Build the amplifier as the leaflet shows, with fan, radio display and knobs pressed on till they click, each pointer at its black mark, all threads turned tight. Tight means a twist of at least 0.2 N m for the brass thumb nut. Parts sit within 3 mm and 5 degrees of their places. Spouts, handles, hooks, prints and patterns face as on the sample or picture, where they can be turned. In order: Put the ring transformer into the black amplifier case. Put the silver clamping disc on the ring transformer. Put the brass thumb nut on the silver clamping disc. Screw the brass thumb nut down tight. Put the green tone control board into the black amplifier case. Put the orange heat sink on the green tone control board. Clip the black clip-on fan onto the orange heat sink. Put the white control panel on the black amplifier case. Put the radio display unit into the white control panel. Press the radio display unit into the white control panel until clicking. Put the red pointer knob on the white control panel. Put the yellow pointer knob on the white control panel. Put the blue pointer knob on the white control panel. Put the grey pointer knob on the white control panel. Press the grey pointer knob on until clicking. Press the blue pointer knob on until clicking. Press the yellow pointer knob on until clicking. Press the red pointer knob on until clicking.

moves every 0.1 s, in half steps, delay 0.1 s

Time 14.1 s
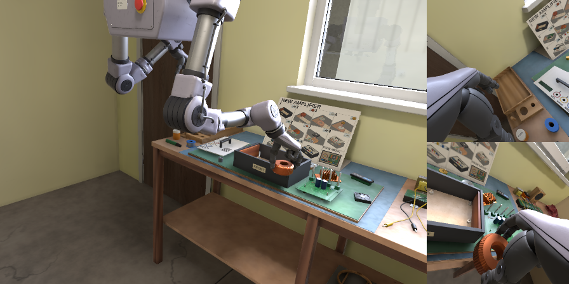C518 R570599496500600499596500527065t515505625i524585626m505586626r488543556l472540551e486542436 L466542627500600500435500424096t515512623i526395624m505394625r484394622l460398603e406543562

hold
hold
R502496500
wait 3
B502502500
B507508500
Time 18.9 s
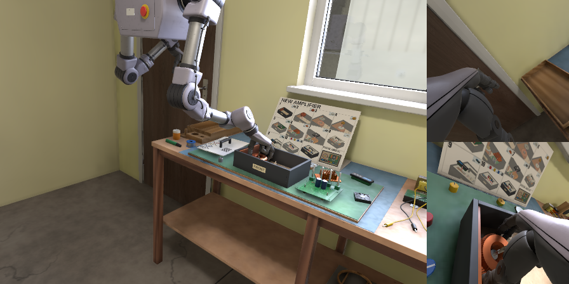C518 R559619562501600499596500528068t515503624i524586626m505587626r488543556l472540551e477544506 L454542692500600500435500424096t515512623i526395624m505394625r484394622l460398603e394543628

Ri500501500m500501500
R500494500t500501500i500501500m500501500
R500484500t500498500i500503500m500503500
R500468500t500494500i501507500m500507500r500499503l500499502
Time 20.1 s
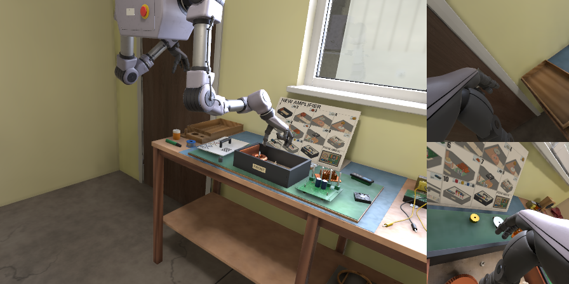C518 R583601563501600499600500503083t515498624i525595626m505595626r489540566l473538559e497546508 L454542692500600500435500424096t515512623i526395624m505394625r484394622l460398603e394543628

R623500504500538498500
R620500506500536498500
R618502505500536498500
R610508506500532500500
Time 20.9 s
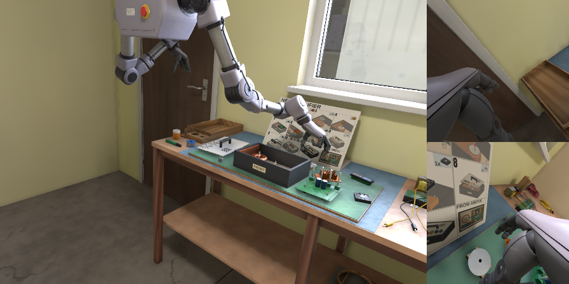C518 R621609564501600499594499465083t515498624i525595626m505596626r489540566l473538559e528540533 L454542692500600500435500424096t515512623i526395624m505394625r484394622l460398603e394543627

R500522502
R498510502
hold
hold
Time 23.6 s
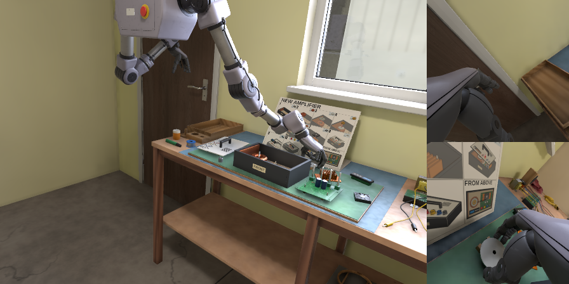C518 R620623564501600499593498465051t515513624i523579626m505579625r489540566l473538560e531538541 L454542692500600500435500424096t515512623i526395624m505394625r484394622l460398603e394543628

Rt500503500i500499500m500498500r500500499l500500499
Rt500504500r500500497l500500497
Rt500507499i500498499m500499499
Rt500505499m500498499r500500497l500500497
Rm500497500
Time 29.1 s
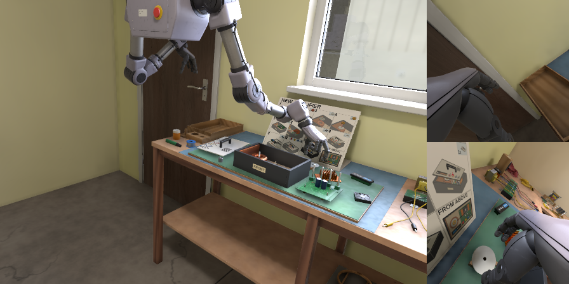C518 R622613564501600499576499435067t515506625i524588625m505588626r489540566l473537560e536541540 L465542693500600500435500424096t515512623i526395624m505394625r484394622l460398603e405543628

R500546498
R500540498
R500528500
R500514502
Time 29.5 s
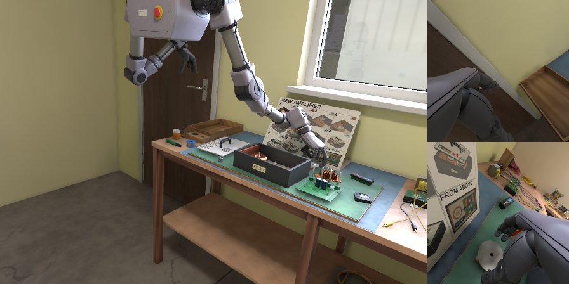C518 R622622564501600499576499435067t515506625i524588625m505588626r489540566l473537560e538539544 L465542693500600500435500424096t515512623i526395624m505394625r484394622l460398603e405543628

hold
R500500500
hold
Ri500498500m500498500
Rt500504500i499494500m500495500
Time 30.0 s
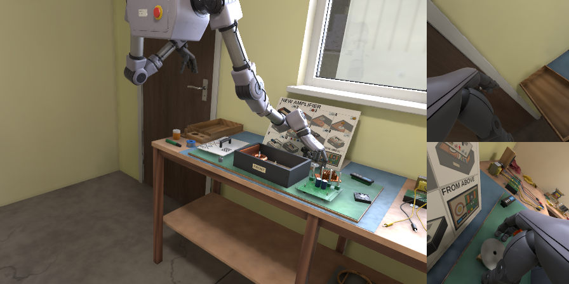C518 R622623564501600499576499435066t515506625i524587625m505587626r489540566l473537560e538539545 L465542693500600500435500424096t515512623i526395624m505394625r484394622l460398603e405543628

Rt500507500i499491500m500492500
Rt500510500i499495500m500495500
Rt500503500i500495500m500495500
Rt500499500i500499500m500499500
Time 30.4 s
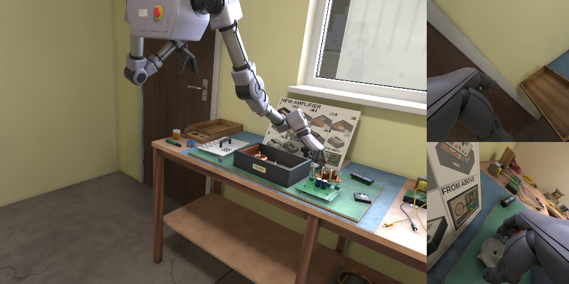C518 R622623564501600499576499435052t515512625i523580625m505579626r489540566l473537560e538539545 L465542693500600500435500424096t515512623i526395624m505394625r484394622l460398603e405543628

Rt500501499i500497500m500498499r500500499l500500499
Rt501503499i500498500r500500497l500500498
Rt501504500i500497500m500498500l500500497
Rt500504500i500497500m500498500r500500497
Rt500504500i500496500l500501498
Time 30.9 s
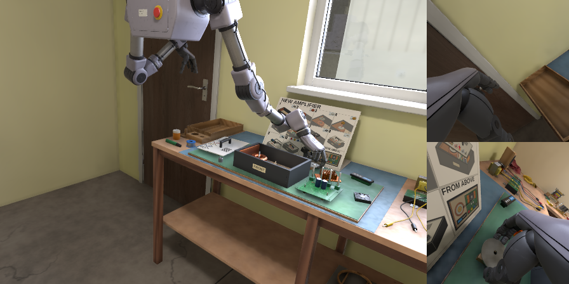C518 R622623564501600499576499435051t515513624i523579625m505578625r489540563l473537557e538539545 L465542693500600500435500424096t515512623i526395624m505394625r484394622l460398603e405543628

Rt500505500m500498500r500501498
Rl500501499
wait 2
R500498500
R500494500
R500490500
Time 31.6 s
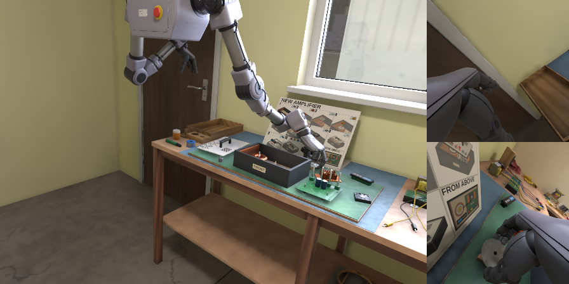C518 R622623564501600499576499435050t515513625i523578626m505578625r488541561l473539555e538539544 L465542693500600500435500424096t515512623i526395624m505394625r484394622l460398603e405543628

R500484500
R500476500
R498460498
R494440499500498500500
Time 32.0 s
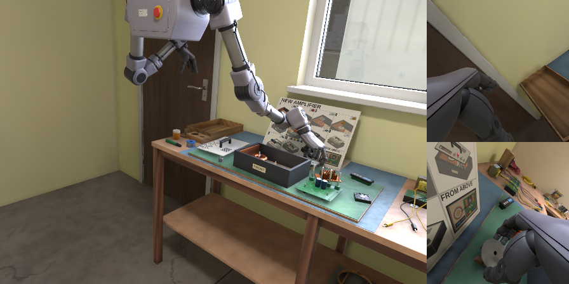C518 R622619564501600499576499435050t515513625i523578626m505578625r488541561l473539555e536541541 L465542693500600500435500424096t515512623i526395624m505394625r484394622l460398603e405543628

R484426500500488500500
R466426498500478502500
R442442496500466502500
R422460496500454500500
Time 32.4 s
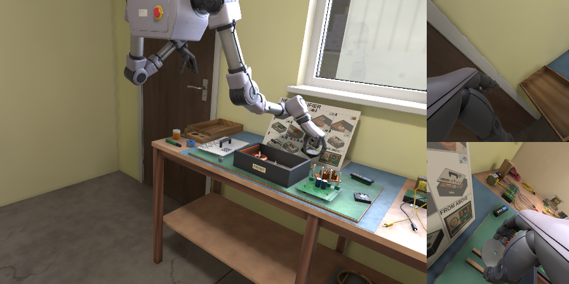C518 R617604564501600499582499443050t515513625i523578626m505578625r488541561l473539555e528545529 L466542693500600500435500424096t515512623i526395624m505394625r484394622l460398603e405543628

R404482497500442500500
R396494496500436500500
R392500496500432502500
R388502495500430502500
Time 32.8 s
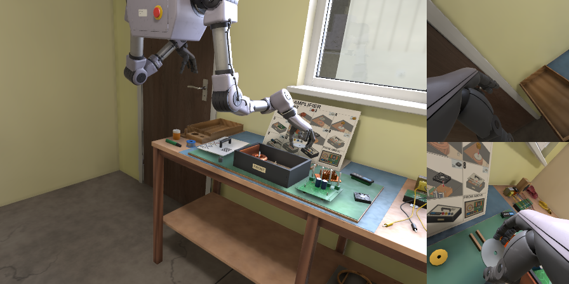C518 R598600563502600499598498481050t515513625i523578626m505578625r488541561l473539555e508546513 L465542693500600500435500424096t515512623i526395624m505394625r484394622l460398603e405543628

R388502495502432500500
R390502496502434500500
R398506497502436500500
R405510498502440500500
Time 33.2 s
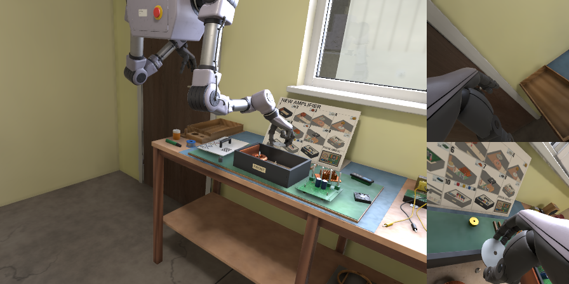C518 R575600562501600500596499529050t515513625i523578626m505578625r488541561l473539555e489542500 L465542693500600500435500424096t515512623i526395624m505394625r484394622l460398603e405543628

R422520498502450500500
R440530498502464502500
R468532500502480502500
R486526500500490502500
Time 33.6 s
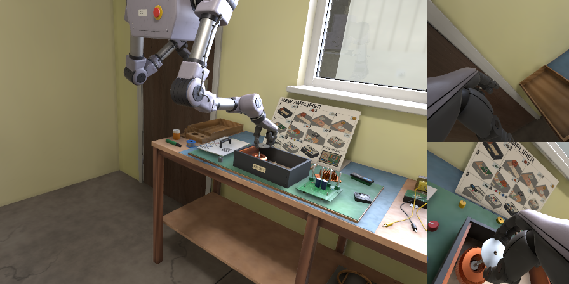C518 R560604562501600501582499557050t515513625i523578626m505578625r488541561l473539555e481538495 L465542693500600500435500424096t515512623i526395624m505394625r484394622l460398603e405543628

R496514499
hold
R500502500
hold
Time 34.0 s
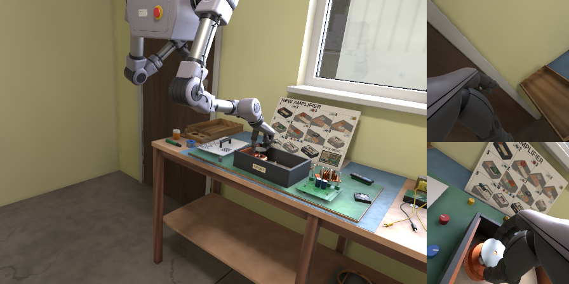C518 R559607562501600500580499559050t515513625i523578626m505578625r488541561l473539555e481538495 L465542693500600500435500424096t515512623i526395624m505394625r484394622l460398603e405543628

hold
R500506502502500498500
R498512502503500496500
R496516501
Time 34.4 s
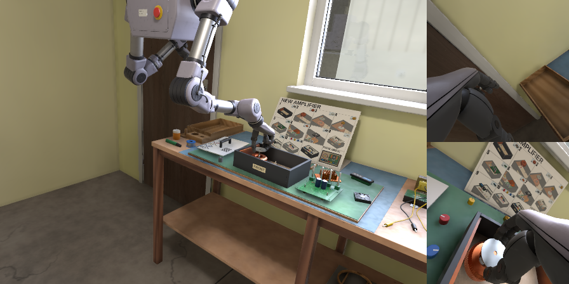C518 R559608562502600501580498559050t515513625i523578626m505578625r488541561l473539555e480538496 L466542693500600500435500424096t515512623i526395624m505394625r484394622l460398603e405543628

R498516500
R502514500
R500514498
R500514500
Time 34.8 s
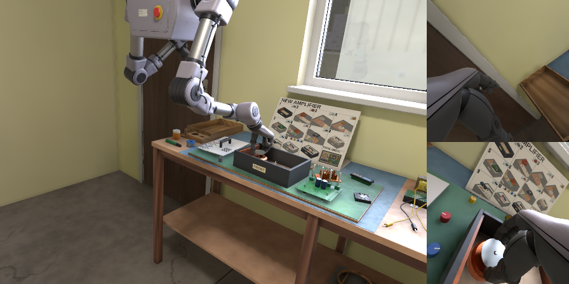C518 R559611562502600502580497559050t515513625i523578626m505578625r488541561l473539555e480539497 L466542693500600500435500424096t515512623i526395624m505394625r484394622l460398603e405543628

R500512500
hold
R500502500
hold
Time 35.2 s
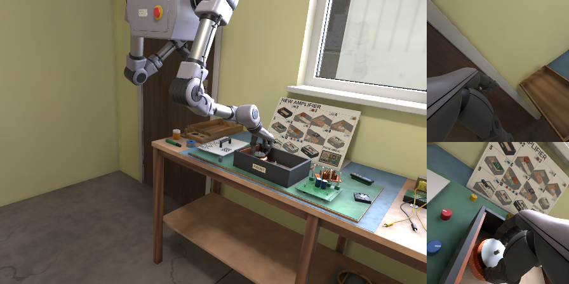C518 R559613562502600501580497559050t515513625i523578626m505578625r488541561l473539555e481539497 L465542693500600500435500424096t515512623i526395624m505394625r484394622l460398603e405543628

hold
R500498500t500503500i500498500
Rt500501500i500499500m500499500
R500498500t500499500i500501500m500501500
R500494500
R500482500t500499500i500501500m500501500
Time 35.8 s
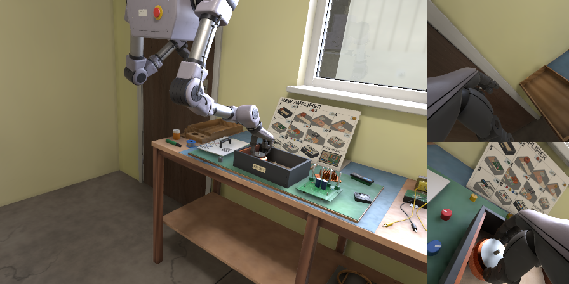C518 R559613562502600501580497559052t514511625i523579626m505578626r488541561l473539555e481539497 L465542693500600500435500424096t515512623i526395624m505394625r484394622l460398603e405543628

R504470503t500499500i500501500m500502500
R517456508498494500500t500497500i500504500m500505500r500500501l500500501
R536448519498488500500t500497500i501506500m500506500r500499503l500499502
R566462535498480500500t501498500i500504500r500499504l500499503
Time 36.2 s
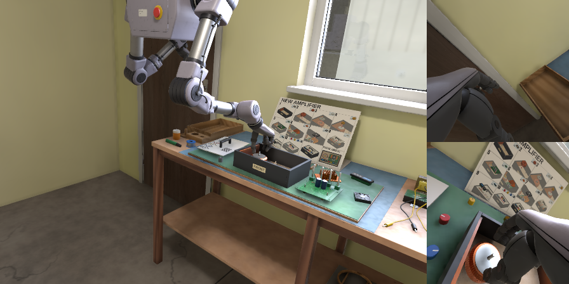C518 R561606563503600501579497562057t514510625i524582626m505582626r489541561l473538556e484539496 L465542693500600500435500424096t515512623i526395624m505394625r484394622l460398603e405543628

R592482548498472502500t501500500
R610494557500466502500r500500502l500500502
R612498557500464502500
R608500555500466502500
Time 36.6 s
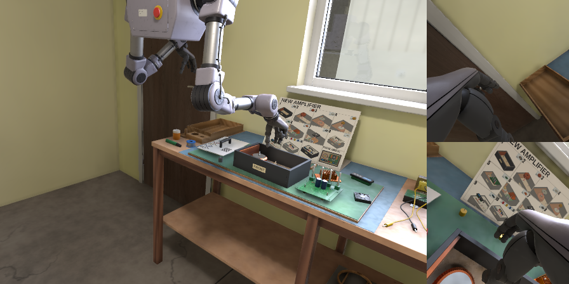C518 R580602573501600501565499576061t515509625i524584626m505585626r489540565l473538559e509543500 L466542693500600500435500424096t515512623i526395624m505394625r484394622l460398603e405543628

R604502556500466502500
R587518546500472502500
R560536532500482500500
R530544516500490500500
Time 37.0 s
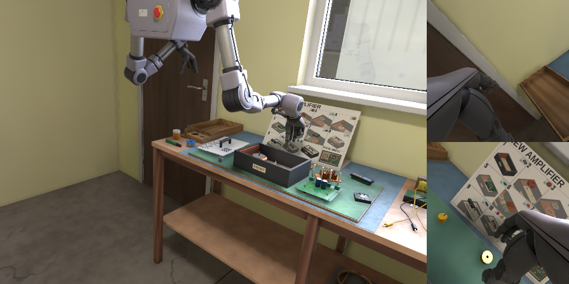C518 R600605583500600500546500589061t515509625i524584626m505585626r489540566l473538559e529543513 L466542693500600500435500424096t515512623i526395624m505394625r484394622l460398603e405543628

R509538507
R502522502
hold
hold
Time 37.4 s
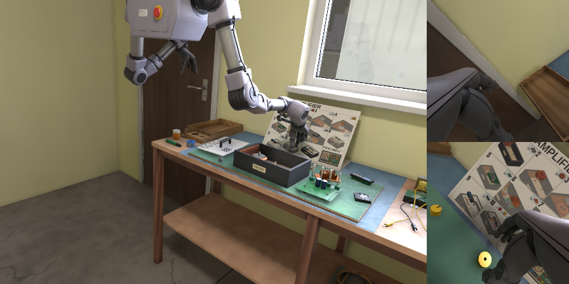C518 R603611585500600500544500590061t515509625i524584626m505585626r489540566l473538559e530543517 L465542693500600500435500424096t515512623i526395624m505394625r484394622l460398603e405543628

hold
R498504498500492500500t500501500i500499500m500498500
R498508500500482500500t500505500i500496500m500495500
R500518498500466500500t500508500m500495500
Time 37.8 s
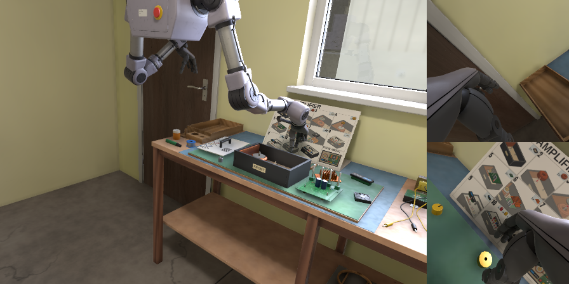C518 R602612585500600500538500592057t515510625i524583626m505583626r489540566l473538559e531543517 L465542693500600500435500424096t515512623i526395624m505394625r484394622l460398603e405543628

R500524500500454500500t500504500i500496500m500495500
R502530498498446500500t500504500i500495500m500495500
R500530500500446500500t500503500i500495500m500496500
R500530502500458500500t500504499i500498499m500498499
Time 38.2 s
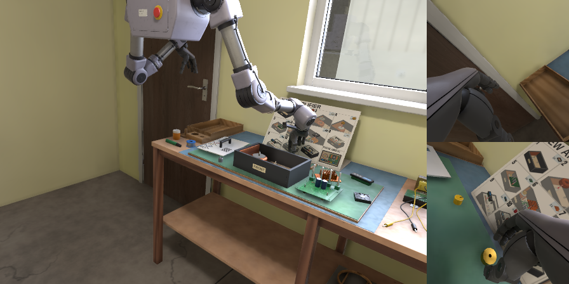C518 R603618585500600500503500600045t515517625i523577626m505576626r489540566l473538559e540540522 L465542693500600500435500424096t515512623i526395624m505394625r484394622l460398603e405543628

R500528500500476500500t499500500i500498500m500499500
R498526500t499500500i500499500m500499500
R498520500500498500500t500503500i500497500m500498500r500500499l500500499
R500512500t500501500i500499500m500499500r500500501l500500501
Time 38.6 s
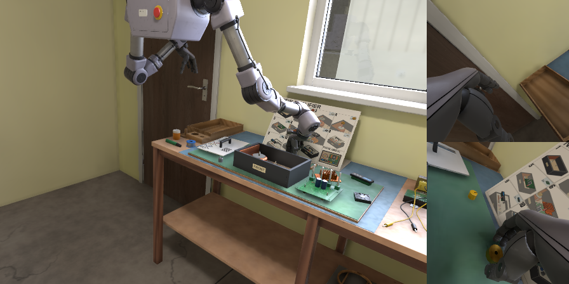C518 R602623585500600500493500600041t515518624i523575625m505575625r489540565l473538559e543538528 L465542693500600500435500424096t515512623i526395624m505394625r484394622l460398603e405543628

Ri500501500m500501500r500500501l500500501
Rt500499500i500501500m500501500
hold
Rt500502500i500498500m500498500
Rt500505500i500495500m500495500
Rm500495500
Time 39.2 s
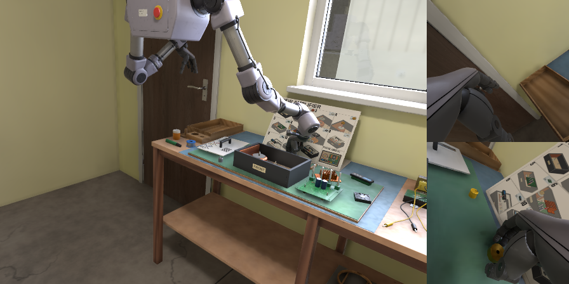C518 R602624585500600500493500600037t515521624i523573625m505573625r489540566l473538560e544538528 L465542693500600500435500424096t515512623i526395624m505394625r484394622l460398603e405543628

Rt500505500i500495500m500495500
Rt500504500i500495500m500495500
Rt500504500i500495500m500495500
Rt500501500i500495500m500498500
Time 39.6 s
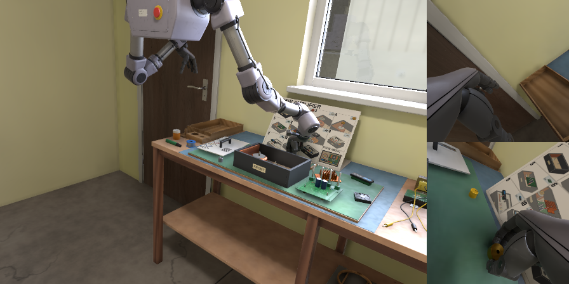C518 R602624585500600500493500600027t515525625i522567625m505567626r489540566l473538560e544538528 L465542693500600500435500424096t515512623i526395624m505394625r484394622l460398603e405543628

Ri500499500
Rt501508498i500497499m500497499r500500499l500500499
Rt501515496i500495498m500494497r500500497l500500497
R500498500t502519495i499492498m500492497
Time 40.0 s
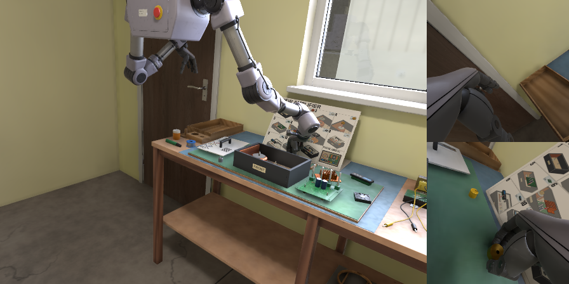C518 R602624585500600500493500600025t515526624i522566625m505566625r489540565l473538559e544538528 L465542693500600500435500424096t515512623i526395624m505394625r484394622l460398603e405543628

R500486500m500492497r500500497l500500497
R500470500m500491497r500500497
R500442500500496500500t501516496r500500497l500500498
R500418500500488500500i499491497r500500497l500500498
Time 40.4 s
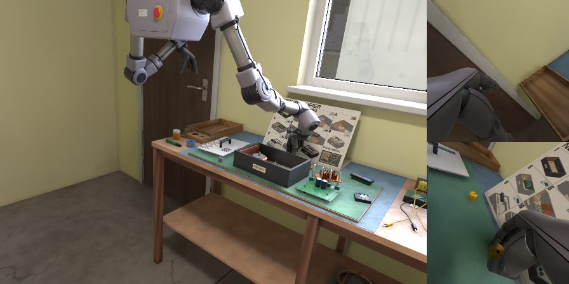C518 R602618585500600500492500600024t515527624i522566625m505566625r489540561l473538556e542539524 L465542693500600500435500424096t515512623i526395624m505394625r484394622l460398603e405543628

R501412496500468500500
R497424494500448502500r500501497l500501498
R497446494500434502500
R497470494500430502500t503517495m500492497r500501498l500501498
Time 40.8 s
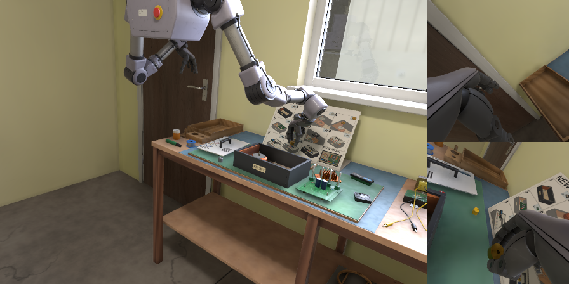C518 R602602583501600499461501592024t514527624i522565625m505566625r488541558l473539553e548535521 L466542693500600500435500424096t515512623i526395624m505394625r484394622l460398603e405543628

R497488496500442502500
R496496497500460502500i499492498r500501499l500501498
R498500500500478500500
R500500500
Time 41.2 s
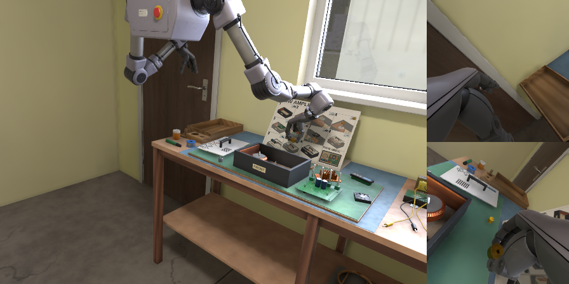C518 R601601583501600500434501575024t515527624i522566625m505566625r488542556l472540551e552533528 L465542693500600500435500424096t515512623i526395624m505394625r484394622l460398603e405543628

hold
R500500500500500502500
R500500500
hold
